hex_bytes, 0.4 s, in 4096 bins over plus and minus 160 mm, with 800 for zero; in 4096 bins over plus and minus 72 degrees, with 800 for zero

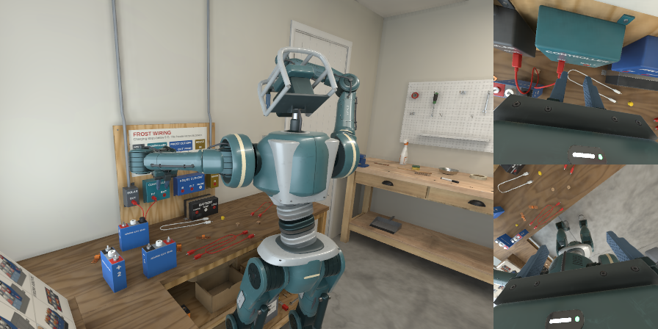R 155 16 1239, 0 100 0, 93 0 37, 110. L -416 418 1261, -29 89 36, 78 0 62, 31. Base. Camera 654, 1 22 97, 100 -3 0

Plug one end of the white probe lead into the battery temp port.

800800800800800800000800800800800800800B889145927C9
